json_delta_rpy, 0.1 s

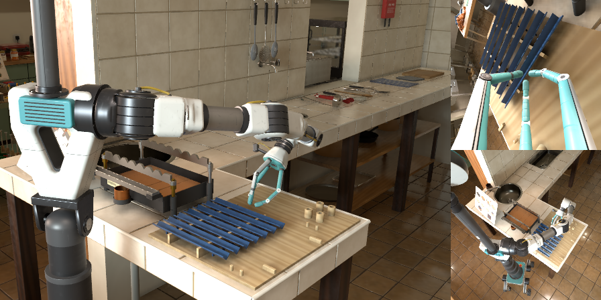R 427 -442 64, -61 35 -71, 62 -35 -71, 16, tips 0 -14 199, 12 7 200, -12 7 199. Base. Camera -1115 -669 743, 93 20 -31, 21 -98 2

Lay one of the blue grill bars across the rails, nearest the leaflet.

{"arm": {"position": {"x": -1.8, "y": 1.3, "z": -4.4}}}
